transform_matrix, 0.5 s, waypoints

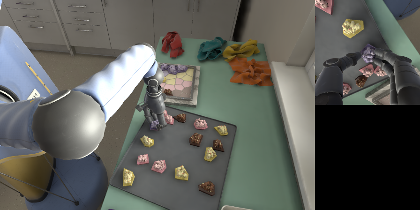R 655 -128 47, 0 0 -100, -44 90 0, 35, tips 0 -28 177, 15 29 178, -15 29 178. Base. Camera 634 -766 835, 3 69 -73, 100 -8 -3
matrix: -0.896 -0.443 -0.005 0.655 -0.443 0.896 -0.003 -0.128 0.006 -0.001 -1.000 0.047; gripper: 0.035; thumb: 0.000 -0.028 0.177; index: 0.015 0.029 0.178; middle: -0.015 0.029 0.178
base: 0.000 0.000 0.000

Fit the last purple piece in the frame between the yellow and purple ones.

matrix: -0.692 -0.722 -0.002 0.662 -0.722 0.692 0.000 -0.091 0.001 0.002 -1.000 0.101; gripper: 0.020; thumb: 0.000 -0.020 0.175; index: 0.015 0.023 0.177; middle: -0.015 0.024 0.176
